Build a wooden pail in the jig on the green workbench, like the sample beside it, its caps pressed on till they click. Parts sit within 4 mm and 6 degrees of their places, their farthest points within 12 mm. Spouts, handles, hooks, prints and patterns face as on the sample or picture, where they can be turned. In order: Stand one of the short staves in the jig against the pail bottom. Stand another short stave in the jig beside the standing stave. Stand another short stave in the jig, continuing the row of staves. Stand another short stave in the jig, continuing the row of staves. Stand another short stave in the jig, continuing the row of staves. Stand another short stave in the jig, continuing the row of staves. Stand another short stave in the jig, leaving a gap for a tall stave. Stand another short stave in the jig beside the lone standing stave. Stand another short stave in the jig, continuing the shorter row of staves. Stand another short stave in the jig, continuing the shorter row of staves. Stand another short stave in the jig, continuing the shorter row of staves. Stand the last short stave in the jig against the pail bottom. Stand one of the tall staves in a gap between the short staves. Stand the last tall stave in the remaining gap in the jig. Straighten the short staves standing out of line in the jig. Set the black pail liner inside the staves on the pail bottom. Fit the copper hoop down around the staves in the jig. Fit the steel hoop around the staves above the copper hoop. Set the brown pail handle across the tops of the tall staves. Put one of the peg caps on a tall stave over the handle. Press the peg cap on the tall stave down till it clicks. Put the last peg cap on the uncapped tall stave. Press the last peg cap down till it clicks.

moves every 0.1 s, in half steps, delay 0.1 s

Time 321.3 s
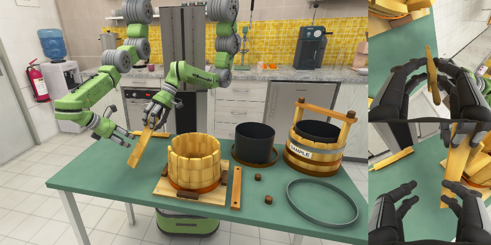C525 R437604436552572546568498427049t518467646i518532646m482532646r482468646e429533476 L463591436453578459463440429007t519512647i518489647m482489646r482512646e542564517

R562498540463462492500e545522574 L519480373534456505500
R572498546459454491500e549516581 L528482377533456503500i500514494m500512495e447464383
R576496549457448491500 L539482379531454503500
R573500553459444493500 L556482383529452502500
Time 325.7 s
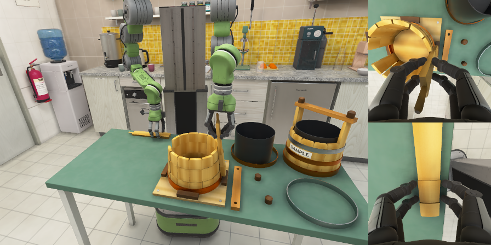C525 R457637507500600500525500597049t518467646i518533646m482532646r482468646e420548569 L528588413497600500597503476006t519510646i518487647m482488646r482511646e540546486

R500502498
R501504496
hold
hold
R500500500
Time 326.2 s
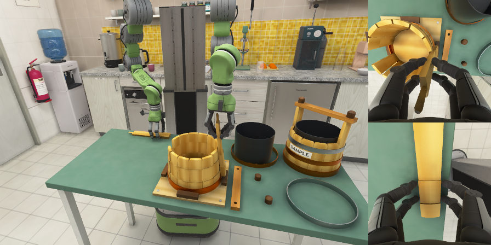C525 R457638507500600500525500597049t518467646i518533646m482532646r482468646e421548569 L528588413497600500597503476006t519510646i518487647m482488646r482511646e540546486

L503504503
L507492503
L508482500500500500500
L506472499i500516494m500512495
L506470499498500500500
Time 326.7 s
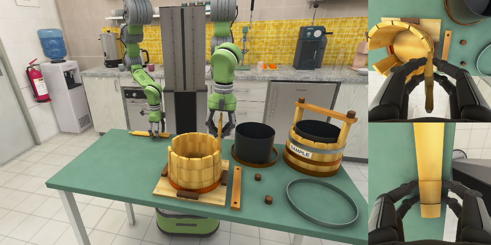C525 R457638507500600500525500597049t518467646i518533646m482532646r482468646e421548569 L529587413497600500597503476007t519511646i518488647m482489646r482511646e540545486

L504472501
L502482502
Lt499490495i500514494m500511496r500486494
hold
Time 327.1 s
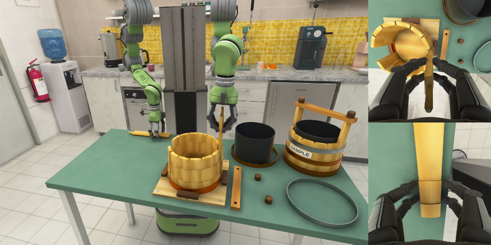C525 R457638507500600500525500597049t518467646i518533646m482532646r482468646e421548569 L530582413496600500597503476007t519511646i518488647m482489646r482511646e540542486

hold
hold
hold
L500502502
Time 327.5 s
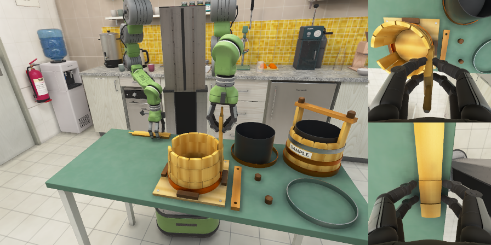C525 R457638507500600500525500597049t518467646i518533646m482532646r482468646e421548569 L529582412496600500597503476007t518511646i518488647m482488646r482511646e540542486

L500504502
hold
hold
hold
L499500504503500503500
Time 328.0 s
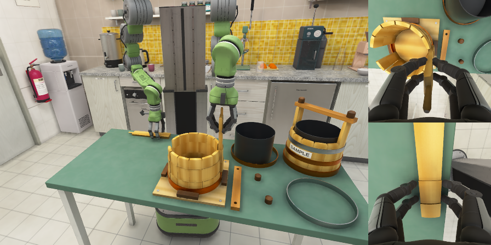C525 R457638507500600500525500597049t518467646i518533646m482532646r482468646e421548569 L529582412496600500597503476007t518511646i518488647m482488646r482511646e540543486

L499502504506500507500
L498506502e503492497
Re500504500 L500508502e501494504
L500512502
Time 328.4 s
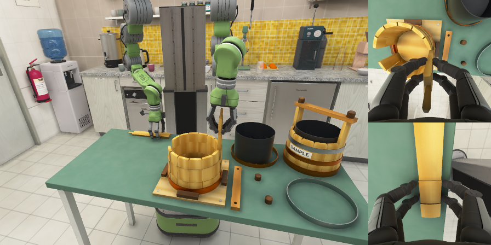C525 R457638507500600500525500597049t518467646i518533646m482532646r482468646e421548569 L529583413493600502597507476007t518511646i518488647m482488646r482511646e541542485

L499518504
L497518503498498498500
L495520503499500496500
L497512503499500496500
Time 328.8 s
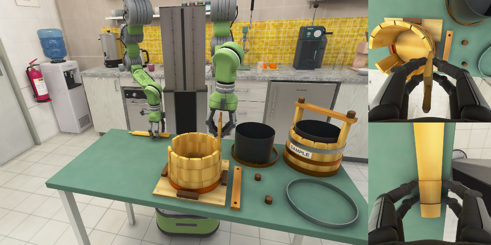C525 R457638507500600500525500597049t518467646i518533646m482532646r482468646e421549569 L528587413494600502597506477007t518511646i518488647m482488646r482511646e541543486

hold
hold
hold
L508494500
L514490499
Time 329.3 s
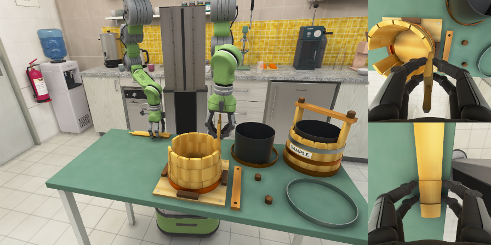C525 R457638507500600500525500597049t518467646i518533646m482532646r482468646e421549569 L528588413495600502597505477007t518511646i518488647m482488646r482511646e540544486

L510490500
Li500513495r500486493
hold
hold
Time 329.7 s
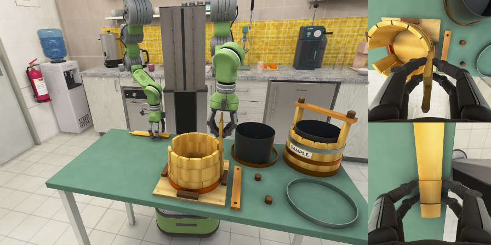C525 R457638507500600500525500597049t518467646i518533646m482532646r482468646e421549569 L530587413495600501597505477007t518511646i518488647m482488646r482511646e541544486

L497500503498502502500
L493500504499502506500
L495502503
L498504502
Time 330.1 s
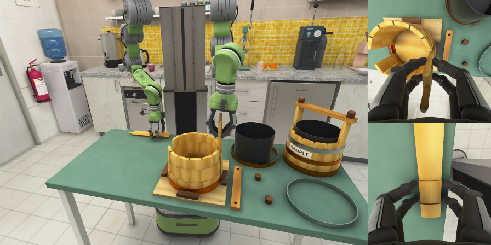C525 R457638507500600500525500597049t518467646i518533646m482532646r482468646e421549569 L529587413493600501597507476007t518511646i518488647m482488646r482510646e541544486

L500512502
L500518502
L499526504500500498500
L499532504499500496500t500491496i499515494m499512496r499488495
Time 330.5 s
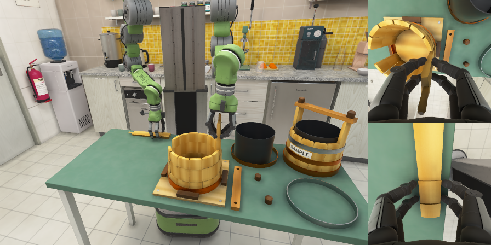C525 R457638507500600500525500597049t518467646i518533646m482532646r482468646e421549569 L528588413493600501597507476006t518509645i518487648m482487647r482509645e541545486

L501530504
hold
Li499516494m499514495r499490497
hold
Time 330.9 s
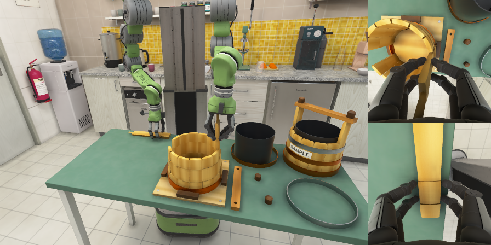C525 R457638507500600500525500597049t518467646i518533646m482532646r482468646e421549569 L528590413494600500597506476006t518509644i518486648m482486647r482508644e541546487

L504514501
L504506501
L506496501
L506486501t500493497i499517494m499515494r499490496
L506476501498500498500
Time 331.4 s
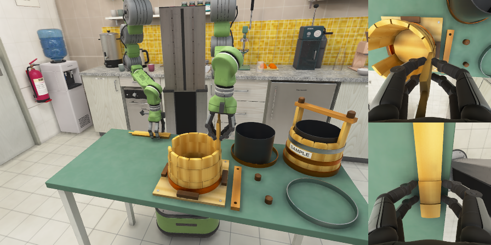C525 R457638507500600500525500597049t518467646i518533646m482532646r482468646e421549569 L528590413494600500597506476007t518509645i518487648m482486647r482509645e541546487

L506470501
L504472501
L502482502
hold
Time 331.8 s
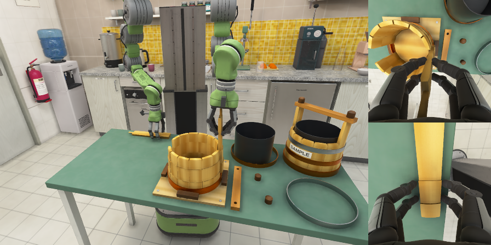C525 R457638507500600500525500597049t518467646i518533646m482532646r482468646e421549569 L529585413495600499597505476007t518510645i518487648m482486647r482509645e541544487

hold
L502504502503500505500
L500506502506500509500i499516493m499515494r499490496
L500504502506500507500
